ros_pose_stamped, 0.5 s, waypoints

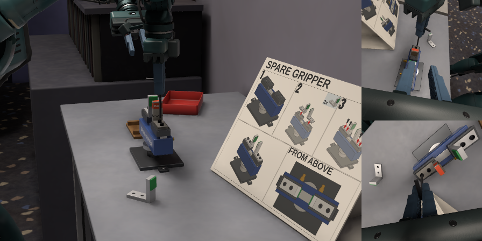R 449 13 203, 1 0 -100, 44 90 0, 5. L 435 174 264, 0 -81 -58, -100 1 0, 26. Base. Camera 144 -1207 541, 27 91 -31, 96 -28 0
right_pose: {position: {x: 0.4485, y: 0.0133, z: 0.2028}, orientation: {x: 0.227, y: 0.974, z: 0.000, w: 0.004}}
right_gripper: {position: 0.0046}
left_pose: {position: {x: 0.4349, y: 0.1735, z: 0.2640}, orientation: {x: 0.626, y: -0.631, z: 0.325, w: 0.323}}
left_gripper: {position: 0.0258}
base: {forward: 0.0000, left: 0.0000, turn_left: 0.000}

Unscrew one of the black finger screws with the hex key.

right_pose: {position: {x: 0.4505, y: 0.0158, z: 0.2010}, orientation: {x: 0.605, y: 0.796, z: 0.003, w: 0.002}}
right_gripper: {position: 0.0000}
left_pose: {position: {x: 0.4350, y: 0.1732, z: 0.2639}, orientation: {x: 0.626, y: -0.631, z: 0.325, w: 0.323}}
